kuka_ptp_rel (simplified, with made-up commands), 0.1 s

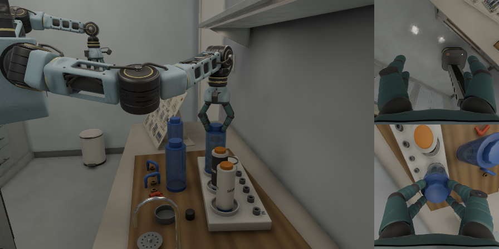R joints 69 59 -55 74 75 -103 -116, 527 -433 215, 0 0 -100, -59 81 0, 38, tips 19 -27 131, 19 27 131, -19 27 131, -19 -28 131. L joints -23 130 27 103 -55 81 -62, 447 319 325, 0 0 -100, 0 -100 0, 112, tips 19 66 131, 19 -66 131, -19 -66 131, -19 66 131. Torso joints 750. Base. Camera -50 -930 470, 63 71 -32, 74 -67 0

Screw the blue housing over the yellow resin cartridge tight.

R: PTP_REL {A1 0.21, A2 -0.02, A3 -0.34, A4 -0.24, A5 0.07, A6 0.12, A7 -12.50}
R: GRIP(38.3)
